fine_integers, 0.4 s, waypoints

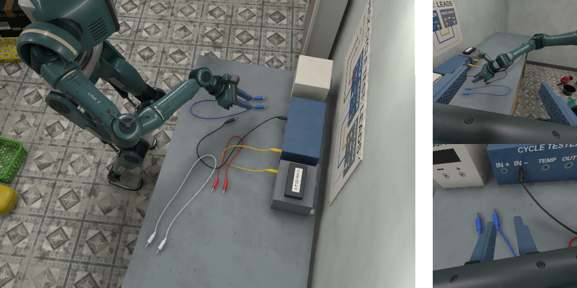R 625 -72 891, 76 15 -63, 21 -98 1, 29. L 372 218 1183, 26 -94 -22, -96 -22 -20, 110. Base. Camera 711 -874 2043, -12 47 -88, 97 23 -1
62468,-7197,89051,-27553,-3018,-13049,2854,37173,21812,118317,14924,-13940,13980,11000,0,0,0

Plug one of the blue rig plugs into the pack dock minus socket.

61519,-6920,88652,-27417,-3367,-12988,2854,37181,21817,118308,14933,-13942,13980,11000,16,3,2
